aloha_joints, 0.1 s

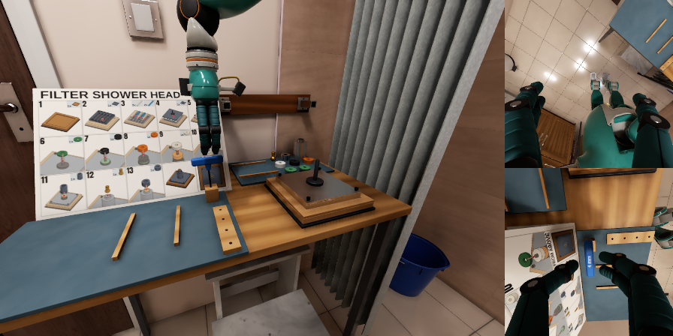R joints -55 146 53 88 121 -63 -119, 487 -321 148, 1 1 -100, -84 55 0, 30, tips 0 -24 146, 12 23 147, -12 23 146. L joints 123 76 -67 115 -54 104 -17, 341 184 389, 0 0 -100, 0 -100 0, 126, tips 0 75 145, 12 -74 147, -12 -74 147. Torso joints 464. Base. Head -52 22. Camera 165 -73 250, 58 -73 -37, -78 -62 0
[2.153, 1.321, -1.174, 2.004, -0.937, 1.821, -0.296, 1.00, 0.000, 0.075, 0.145, 0.012, -0.074, 0.147, -0.012, -0.074, 0.147, -0.960, 2.551, 0.932, 1.543, 2.117, -1.095, -2.073, 0.23, 0.000, -0.024, 0.146, 0.012, 0.023, 0.147, -0.012, 0.023, 0.146, 0.464, 0.000, 0.000, 0.000, -0.900, 0.383]

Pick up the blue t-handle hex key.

[2.148, 1.320, -1.177, 2.004, -0.939, 1.819, -0.298, 1.00, 0.000, 0.075, 0.145, 0.012, -0.074, 0.147, -0.012, -0.074, 0.147, -1.035, 2.555, 1.005, 1.529, 2.072, -1.103, -2.050, 0.24, 0.000, -0.024, 0.146, 0.012, 0.023, 0.147, -0.012, 0.023, 0.147, 0.465, 0.000, 0.000, 0.000, -0.899, 0.383]
